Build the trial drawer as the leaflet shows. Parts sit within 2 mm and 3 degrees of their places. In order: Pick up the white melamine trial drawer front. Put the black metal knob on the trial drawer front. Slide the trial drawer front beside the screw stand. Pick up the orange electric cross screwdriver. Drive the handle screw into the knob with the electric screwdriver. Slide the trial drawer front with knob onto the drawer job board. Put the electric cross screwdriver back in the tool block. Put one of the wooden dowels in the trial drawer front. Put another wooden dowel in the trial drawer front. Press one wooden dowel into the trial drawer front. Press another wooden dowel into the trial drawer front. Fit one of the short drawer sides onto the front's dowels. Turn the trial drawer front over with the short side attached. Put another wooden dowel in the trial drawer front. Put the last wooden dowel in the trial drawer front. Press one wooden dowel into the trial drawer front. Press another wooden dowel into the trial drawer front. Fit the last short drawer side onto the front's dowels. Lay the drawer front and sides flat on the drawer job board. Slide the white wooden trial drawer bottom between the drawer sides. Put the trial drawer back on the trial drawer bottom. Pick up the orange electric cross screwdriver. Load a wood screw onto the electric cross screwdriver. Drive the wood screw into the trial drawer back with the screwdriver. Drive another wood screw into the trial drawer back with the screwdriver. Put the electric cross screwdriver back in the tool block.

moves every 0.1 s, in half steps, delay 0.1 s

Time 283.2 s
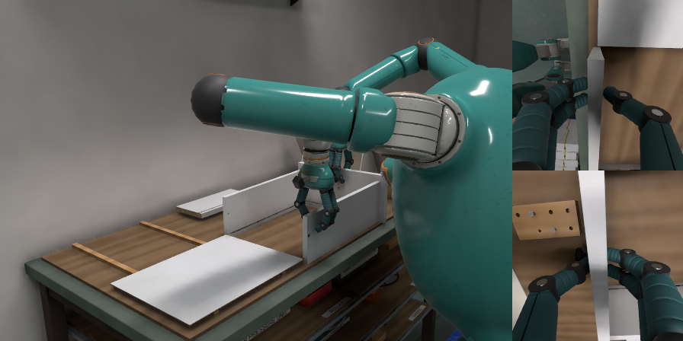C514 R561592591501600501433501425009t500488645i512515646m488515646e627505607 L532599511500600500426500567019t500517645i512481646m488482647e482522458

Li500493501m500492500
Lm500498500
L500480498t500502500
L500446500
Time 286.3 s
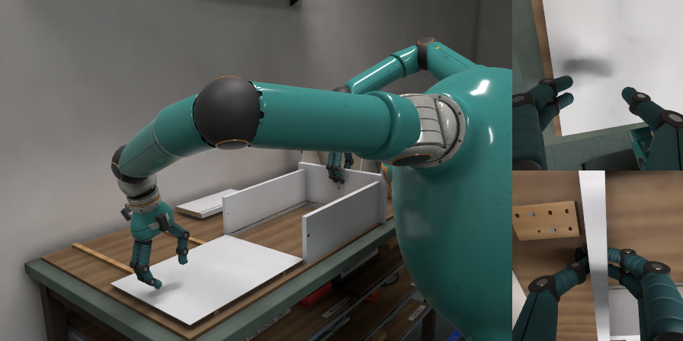C514 R560592590501600501433501425009t500488645i512515646m488515646e627505607 L453604466517597520563474573060t500539645i512462647m488462646e490521403

hold
hold
hold
L496514499
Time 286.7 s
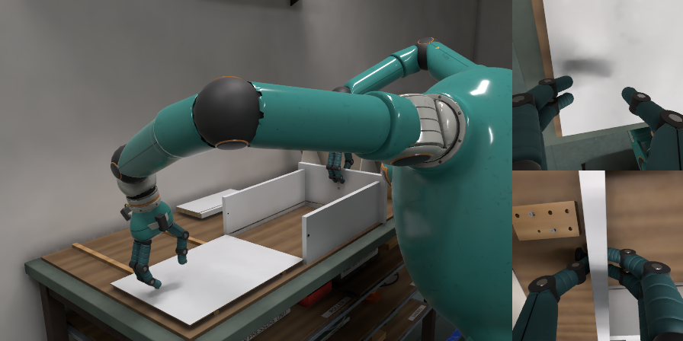C514 R560592590501600501433501425009t500488645i512515646m488515646e627505607 L452604466517597520563474573060t500539645i512462647m488462646e490521403

L491528498
L493530497
L495524497
L498518498
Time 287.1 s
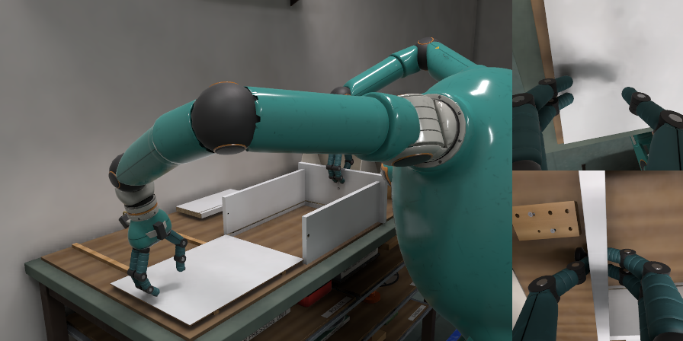C514 R560592590501600501433501425009t500488645i512515646m488515646e627505607 L451609466517597520563474573060t500539645i512462647m488462646e489523405

L500514500
hold
hold
hold
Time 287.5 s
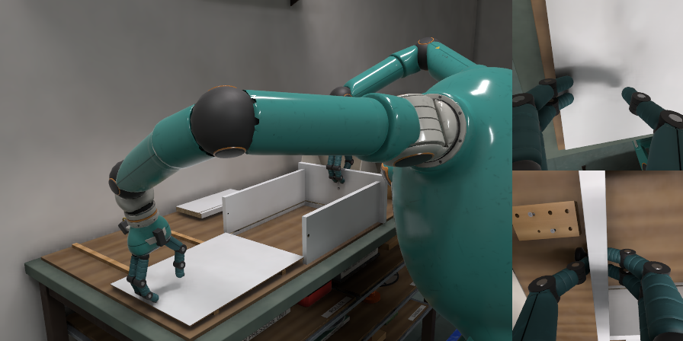C514 R560592590501600501433501425009t500488645i512515646m488515646e626505607 L451611466516597520563474573059t500539645i512463646m488462646e489524405

hold
hold
Li500498501m500499501
hold
L500502502
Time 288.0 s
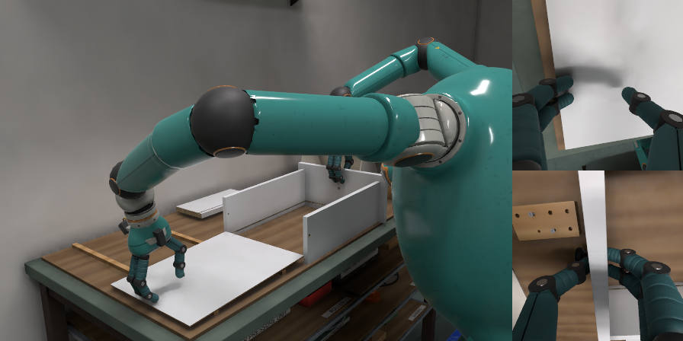C514 R560592590501600501433501425009t500488645i512515646m488515646e626505607 L451611466516597519563475574059t500539645i512463646m488462646e489524405

L500500500i500498500
L500498500
L500496500
L493494493i500497500
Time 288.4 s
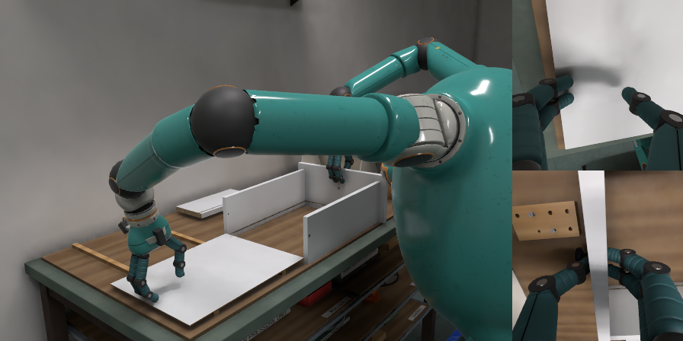C514 R560592590501600501433501425009t500488645i512515646m488515646e626505607 L451611466516597519563475574059t500539646i512463647m488462647e489524405

L485490485i500499500
L477496474
L474504470i500501500
L485514483
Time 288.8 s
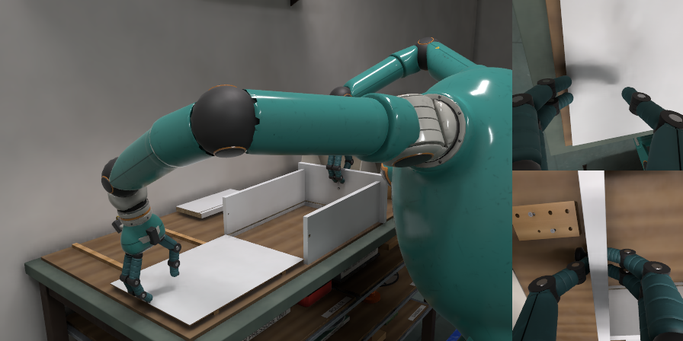C514 R560592590501600501433501425009t500488645i512515646m488515646e627505607 L448610463517597520563474573061t500539646i512461647m488462647e489524405

L500520498m500500499
L503514504
hold
L500502500
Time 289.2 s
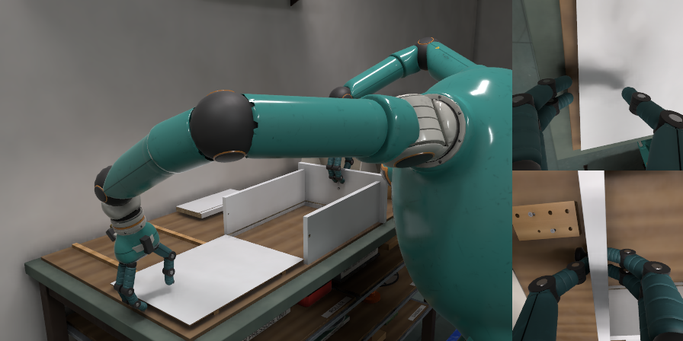C514 R560592590501600501433501425009t500488645i512515646m488515646e627505607 L446613461517597520563474573060t500539645i512461647m488462647e488526405

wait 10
Rt500529483i500475487
R498498500
hold
hold
hold
hold
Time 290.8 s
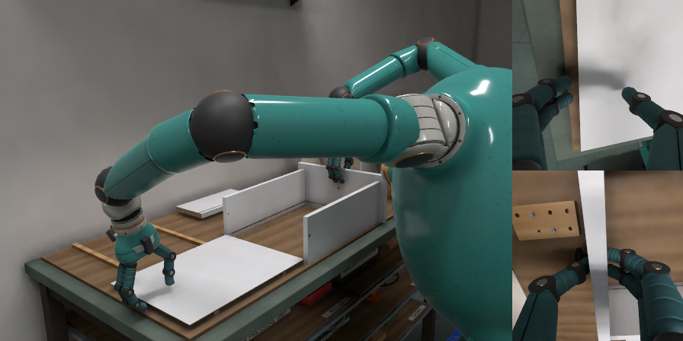C514 R560592590501600501433501425009t500488645i512515646m488515646e626505607 L446613461517597520563474573060t500539645i512461647m488462646e488526405

R498498502
hold
R498498502
hold
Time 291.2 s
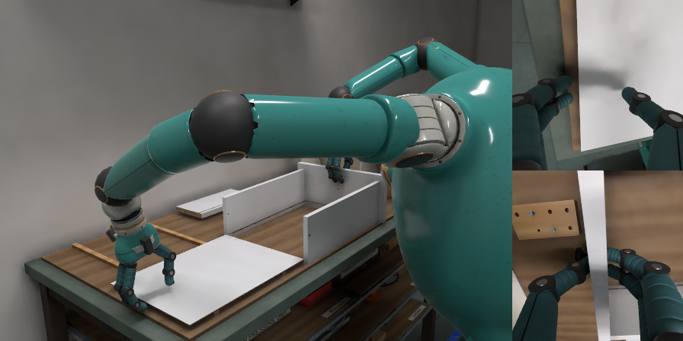C514 R560592591501600501433501425009t500488645i512515646m488515646e626505607 L446613461517597520563474573060t500539646i512461647m488462646e488526405

hold
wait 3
R498498500 L502500502
L507500505
L507498505
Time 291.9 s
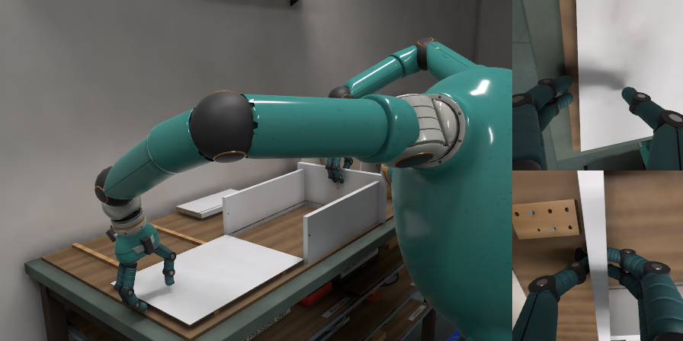C514 R560592591501600501433501425009t500488645i512515646m488515646e626505607 L446613461517597520563474573060t500539645i512461647m488462646e488526405

L507498505
L507500505
L505500507
L505500507
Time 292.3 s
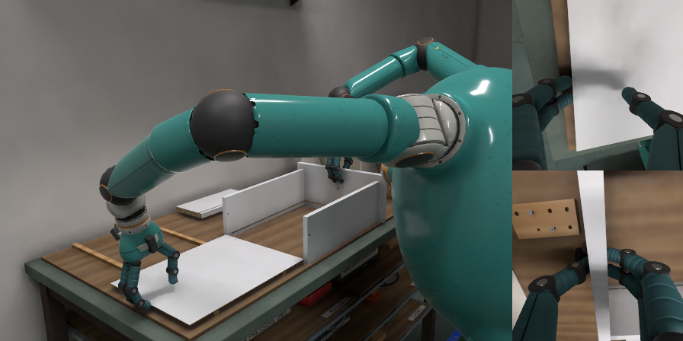C514 R560592591501600501433501425009t500488645i512515646m488515646e626505607 L448613462517597520563474573060t500539646i512461647m488461646e489526405

L508500509i500501500m500501501
L510500512i500502500
L511500514i500503500m500503501
L511500516i500504500m500504500
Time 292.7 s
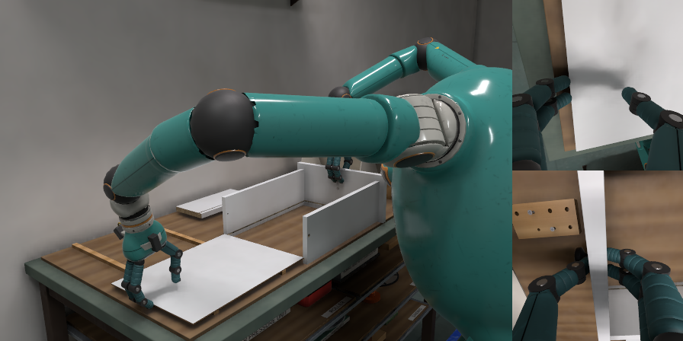C514 R560592591501600501433501425009t500488645i512515646m488515646e626505607 L449613464517597519563474574062t500539645i512459647m488459647e489525405

L511500516i500505500
L508500513m500504500
R500498500500500500500 Li500506500
Lm500504500
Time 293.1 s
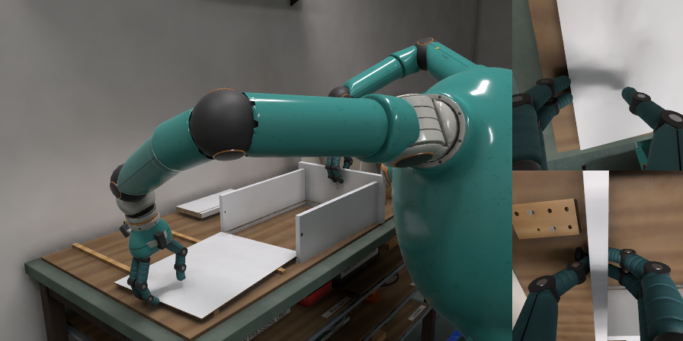C514 R560592591501600501433501426009t500488645i512515646m488515646e626505607 L451613466517597519563475574061t500539646i512460647m488461647e489525405

Li500506499m500503499
hold
L498498500i500506499
L495490497
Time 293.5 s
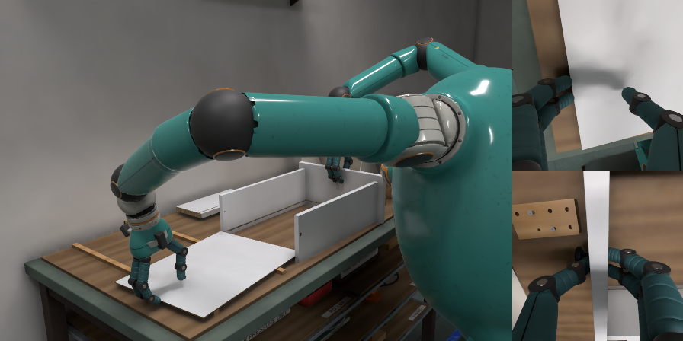C514 R560592591501600501433501426009t500488645i512515646m488515646e626505607 L451613466517597519563474574059t500539646i512462646m488463647e489525405

L495478495m500500501
L500460498i500501500m500498500
L515452515496500503500i500497501e506472497
R503498504 L543464547489500508500i500496501
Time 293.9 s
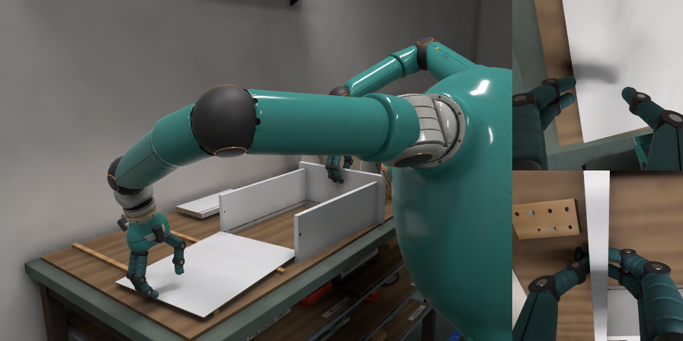C514 R560592591501600501433501426009t500488645i512515646m488515646e626505607 L451608466517597520563474573057t500539646i512466646m488463647e489524404

R505498505 L566480571486500511500m500499500
R508500509 L578492581484500513500
R507498507 L581496585485500515500
R505498505 L581498587484500515500
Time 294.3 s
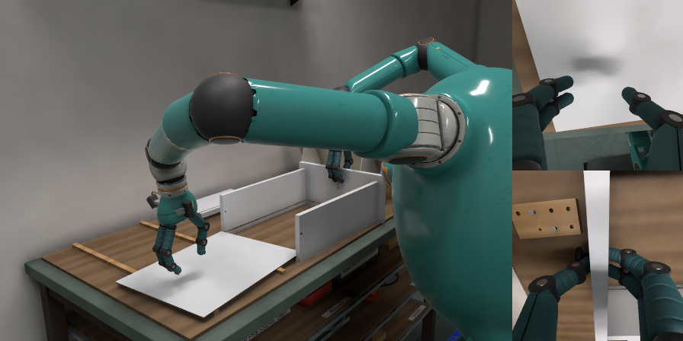C514 R560592592501600501433501426009t500488645i512515646m488515646e627505607 L463603478509599510564486575059t500539646i512463647m488462646e488520408

L581498585484500513500
L579498583484500513500e472504603
Re497492496 L579498585484500513500
L583498584484500513500
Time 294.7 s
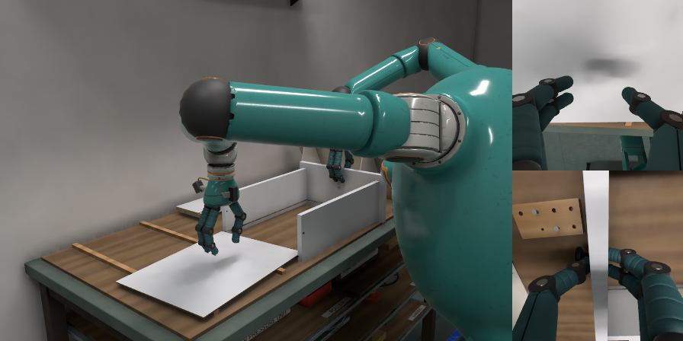C514 R561592592501600501433501426009t500488645i512515646m488515646e628505607 L481602496498600498565503576060t500539646i512463647m488462646e482522426

L582498582485500515500
L580502583483500515500
L570508572486498513500
L545524546491500508500
